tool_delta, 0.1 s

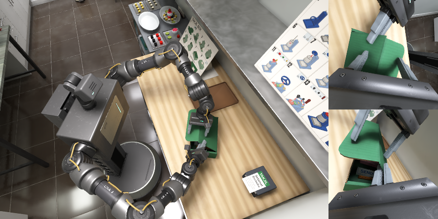R 122 1025 427, 44 34 83, 70 -71 -8, 5. L 94 1002 478, -18 93 -32, -98 -14 12, 82. Base. Camera 1183, -7 84 54, 100 9 0

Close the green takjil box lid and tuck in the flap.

R503501500500501501495 L494481518501500500499 B500500500
